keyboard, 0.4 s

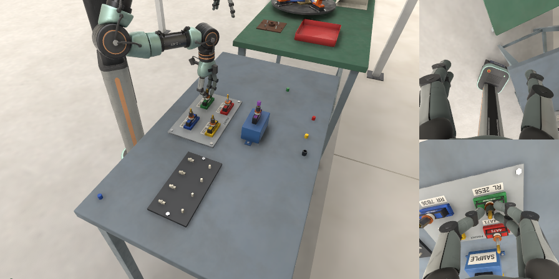R -13 625 906, 0 100 -1, 57 1 82, 16, tips 0 -17 145, 12 16 146, -12 16 147. L 75 518 1520, 0 100 0, 62 0 -79, 126, tips 0 75 145, 12 -74 147, -12 -74 147. Base. Camera 1512, 0 70 71, 100 0 0

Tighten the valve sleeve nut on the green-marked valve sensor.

R> d1 q49
